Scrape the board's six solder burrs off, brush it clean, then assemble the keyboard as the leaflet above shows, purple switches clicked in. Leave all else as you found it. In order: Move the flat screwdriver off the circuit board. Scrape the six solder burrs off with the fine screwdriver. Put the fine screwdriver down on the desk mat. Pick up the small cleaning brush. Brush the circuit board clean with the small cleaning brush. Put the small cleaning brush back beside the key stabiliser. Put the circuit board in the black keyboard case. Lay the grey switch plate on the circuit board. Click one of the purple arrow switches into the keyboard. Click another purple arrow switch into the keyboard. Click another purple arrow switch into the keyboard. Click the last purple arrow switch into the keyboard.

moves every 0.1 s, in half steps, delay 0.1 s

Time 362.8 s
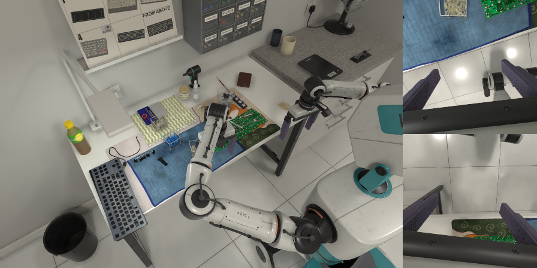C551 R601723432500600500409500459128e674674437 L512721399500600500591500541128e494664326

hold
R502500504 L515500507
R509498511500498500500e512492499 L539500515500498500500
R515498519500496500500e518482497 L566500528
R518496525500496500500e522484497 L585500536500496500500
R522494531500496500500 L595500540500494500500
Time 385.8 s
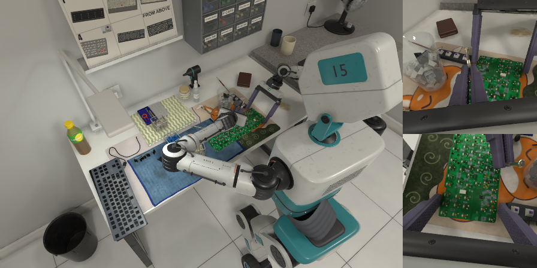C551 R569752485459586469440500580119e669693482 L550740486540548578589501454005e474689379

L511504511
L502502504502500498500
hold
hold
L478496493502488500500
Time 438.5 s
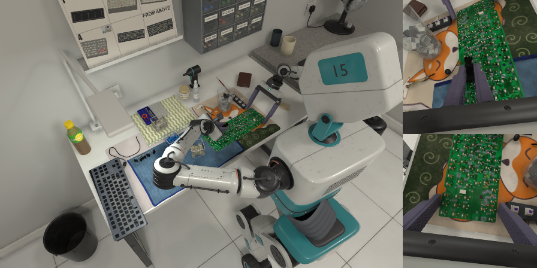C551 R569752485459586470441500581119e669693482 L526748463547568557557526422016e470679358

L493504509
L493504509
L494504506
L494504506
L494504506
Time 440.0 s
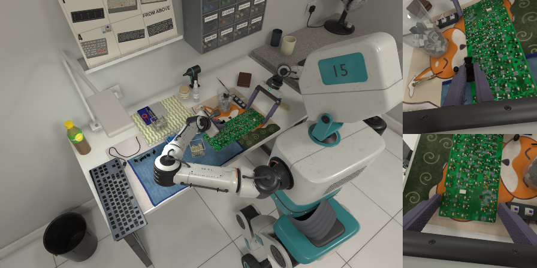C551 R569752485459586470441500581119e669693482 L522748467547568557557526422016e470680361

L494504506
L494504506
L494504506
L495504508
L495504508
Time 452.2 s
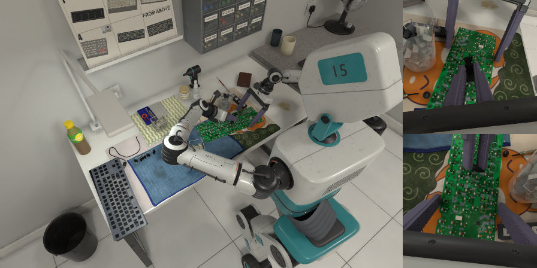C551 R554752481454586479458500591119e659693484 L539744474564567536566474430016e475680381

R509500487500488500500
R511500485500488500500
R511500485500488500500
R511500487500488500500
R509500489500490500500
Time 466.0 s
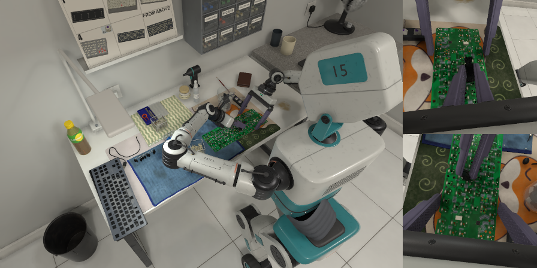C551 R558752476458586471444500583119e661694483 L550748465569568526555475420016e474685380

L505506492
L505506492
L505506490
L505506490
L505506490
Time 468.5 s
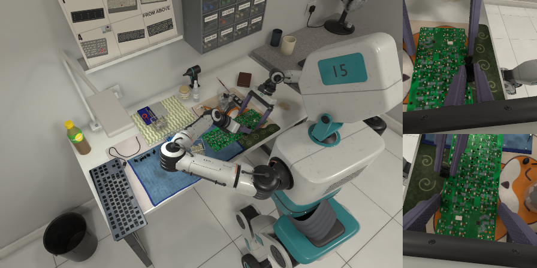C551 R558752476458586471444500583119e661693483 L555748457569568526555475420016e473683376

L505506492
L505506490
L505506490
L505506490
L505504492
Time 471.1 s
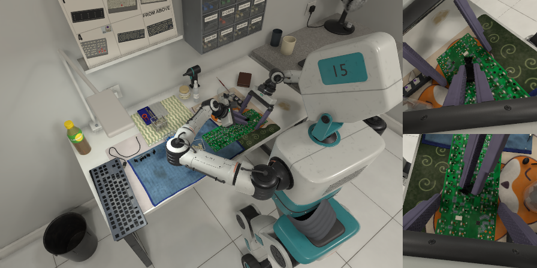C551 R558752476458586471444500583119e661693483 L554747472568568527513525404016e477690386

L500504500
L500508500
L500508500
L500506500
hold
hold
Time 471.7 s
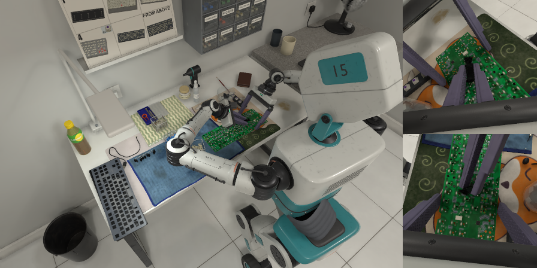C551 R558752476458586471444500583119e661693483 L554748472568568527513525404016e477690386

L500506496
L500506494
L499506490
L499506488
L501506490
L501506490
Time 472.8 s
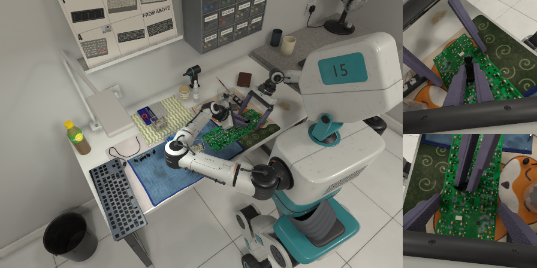C551 R558752476458586471444500583119e661693483 L554748469568567528513526404016e476690383

L501506486
L503506486e498490496
L501504490e500492500
L501504490
L501504490
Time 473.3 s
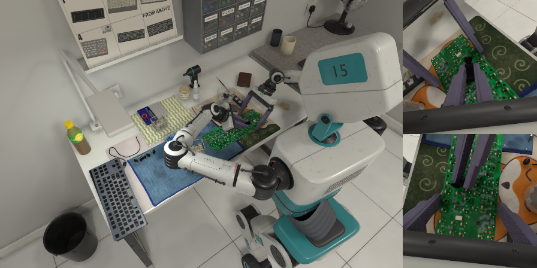C551 R558752475458586471443500582119e661693483 L554748467568568528513526404016e475689382

L501504492
L501504492
L501504490
hold
L500498498
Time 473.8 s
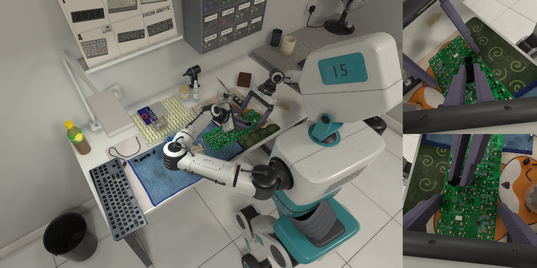C551 R558752476458586471443500582119e661693483 L555748465568568527513526404016e474689380

L498494502
L499496510
L499502512
L498506506
L500508500
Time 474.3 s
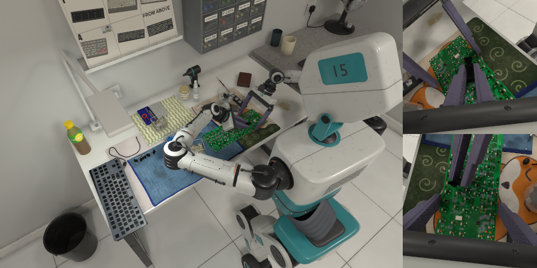C551 R558752476458586471444500583119e661693483 L554747466568568527513525404016e475689382

L500506496
L501504492
L501504492
L501504492
hold
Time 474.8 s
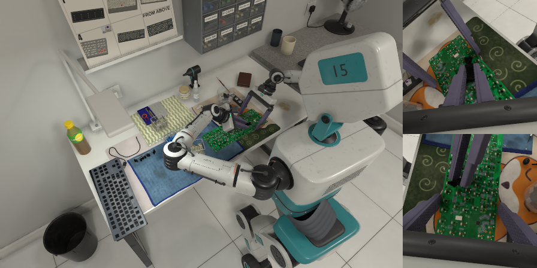C551 R558752476458586471443500583119e661693483 L554748465568568527513526404016e475689381

hold
L500504496
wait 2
L500504494
L501504492
L501504492
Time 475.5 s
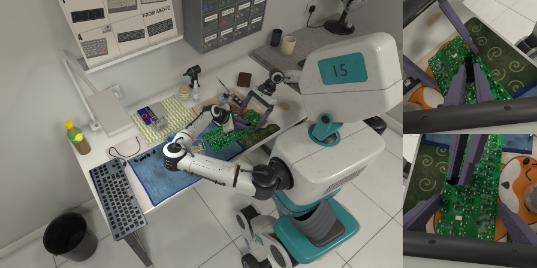C551 R558752476458586471443500583119e661693483 L555748464568568527513526404016e474689380

L501504490
L501504490
L501504488
L503504488
L503504490
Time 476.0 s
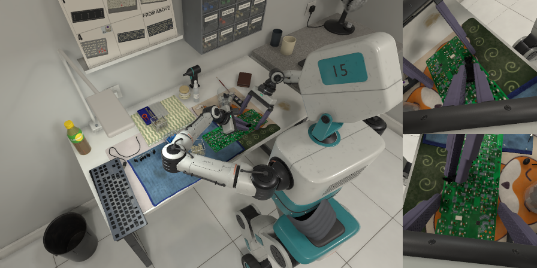C551 R558752476458586471443500582119e661693483 L555748462568568527513526404016e474689378

L501504492
L501504492
L501504490
L501504490
L499504492
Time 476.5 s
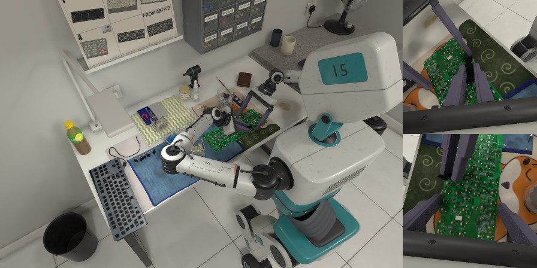C551 R558752476458586471443500582119e661693483 L555748460568568527513526404016e473689377

L499504492
L501504490
L501502490
L501502490
L501504492
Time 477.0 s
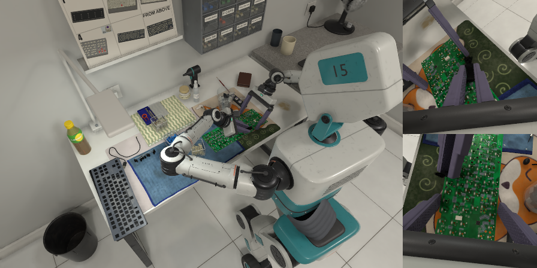C551 R558752476458586471443500582119e661693483 L555748458568568527513526404016e473689376

L501504492
L501502492
L501502492
L501502492
L501502492
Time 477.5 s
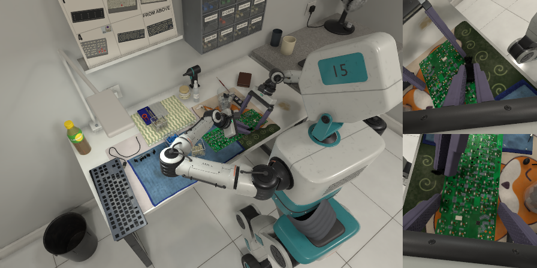C551 R558752476458586471443500582119e661693483 L556748456568568527513525404016e472689374

L499502492e498492496
L499502492
L501502492
L501502492
L502496494
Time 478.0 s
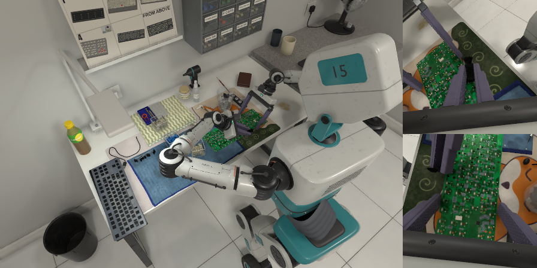C551 R558752476458586471443500582119e661693483 L556748454568568527513525404016e472688373

L502484496
L502476498
L500484500
L500496500
hold
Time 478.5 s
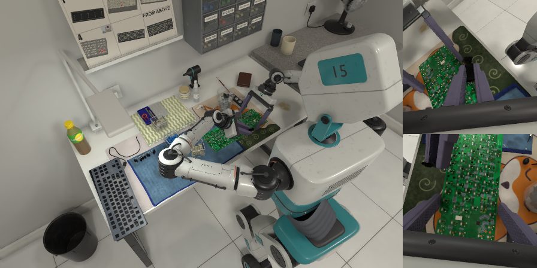C551 R558752476458586471444500583119e661693483 L556744453568568527513525404016e472687372

L500500500
L500498502
L494486506496498502500
L487476517493496509500
L472476536487494517500
L456480555480490525500e526444562
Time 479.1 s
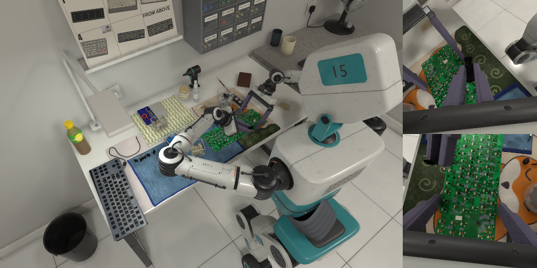C551 R558752476458586471444500583119e661693483 L555742454567569526514524404016e472684373

L448480566474488532500
L446478566474486534500
L450482559476486530500
L457484551480488525500
L468486538485492519500
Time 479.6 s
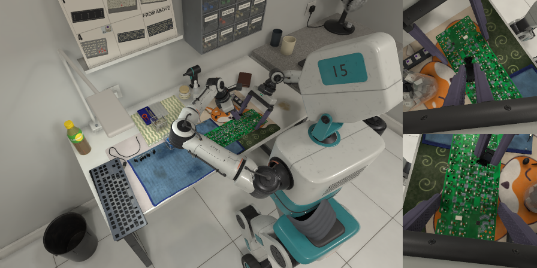C551 R558752476458586471444500583119e661693483 L541736471542590513521505402016e483671393

L480490525491496513500e532478532
L489498513496498506500
L496500504
hold
hold
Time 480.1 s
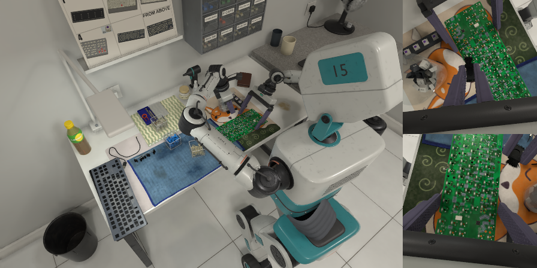C551 R558752476458586471444500583119e661693483 L536733477533594508524499403016e490666401

L511508489499492492500
L522516476497484482500
L532524466498478470500
L541528459497474462500
L545530455497470460500
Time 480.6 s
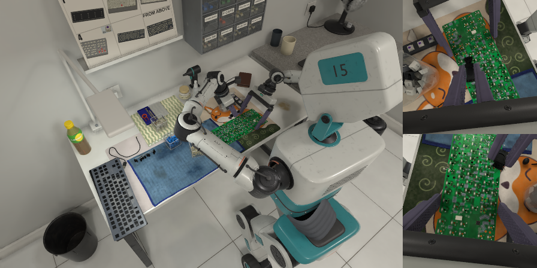C551 R558752476458586471444500583119e661693483 L540736474540591510532496405016e484670396

L545528455495470462500e460538437
L539524459496474466500
L532522468496478470500
L521520479499486480500
L511516487499492488500
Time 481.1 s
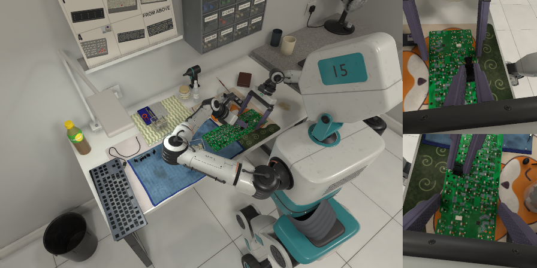C551 R558752476458586471444500583119e661693483 L552744461566571523553477419016e474681380

L506510496
hold
hold
L498500500
hold
hold
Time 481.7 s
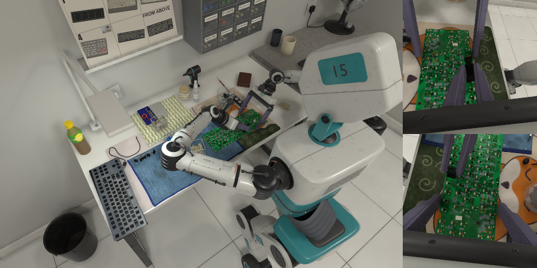C551 R558752476458586471444500583119e661693483 L554746459569568525555474421016e473684377

L500504500
L500510500
L500510498
L500508498
hold
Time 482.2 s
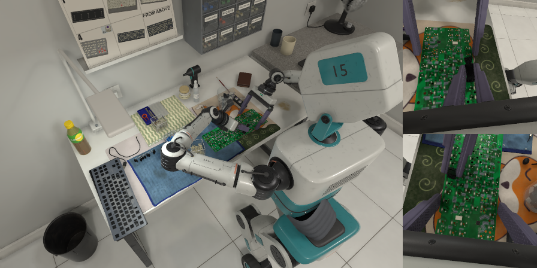C551 R558752476458586471444500583119e661693483 L554748459569568525555474421016e473685377

hold
L502504498
L504504496
L506504494
L506504494
L506504494
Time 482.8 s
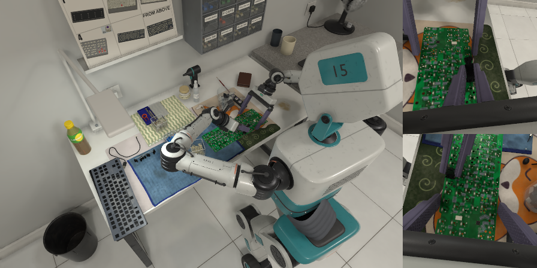C551 R558752476458586471444500583119e661693483 L554748459569568526555474421016e473685377

L504504494
L503504492
L505504492
L506504494
L506504494
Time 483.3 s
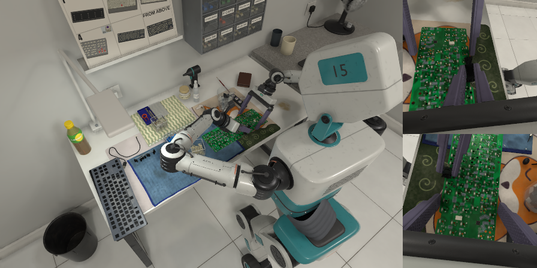C551 R558752476458586471444500583119e661693483 L555748457569568526555474421016e473685376

L503504492
L503504492
L504504494
L504504494
L504504494
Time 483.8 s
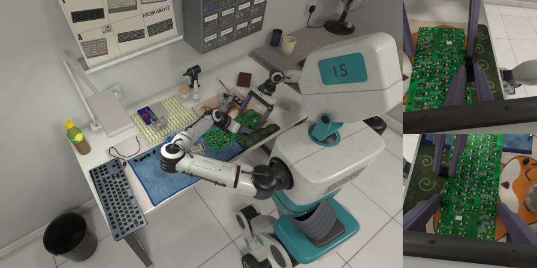C551 R558752476458586471444500583119e661693483 L556748456569568526555474421016e473685376

L503504492
L505504492
L503504492
L504504494e500492500
L504500496
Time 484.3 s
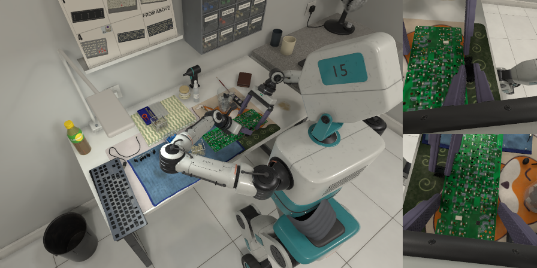C551 R558752476458586471444500583119e661693483 L557748454569568525555474421016e473685375

L504496496
L502494496
L502486496
L502480498
L502486500
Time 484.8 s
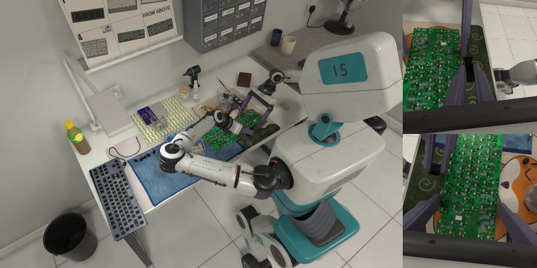C551 R558752476458586471444500583119e661693483 L558746453569568525555474421016e472683375

L500494500
hold
L500500500
L498500502
L489502511
L481502519
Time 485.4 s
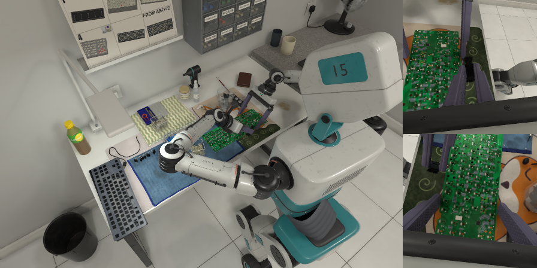C551 R558752476458586471444500583119e661693483 L558744453569568525555474421016e472682374

L483508517
L489512511
L494508504
hold
hold
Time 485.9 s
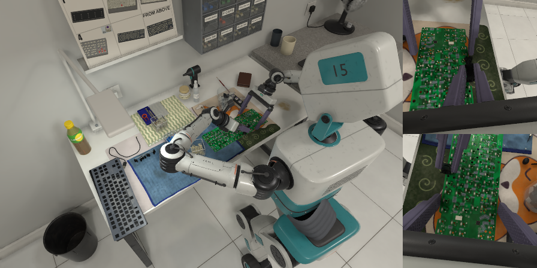C551 R558752476458586471444500583119e661693483 L554746457569568525555474420016e473684375

L498506502
L498510502
L500510500
L502508500
hold
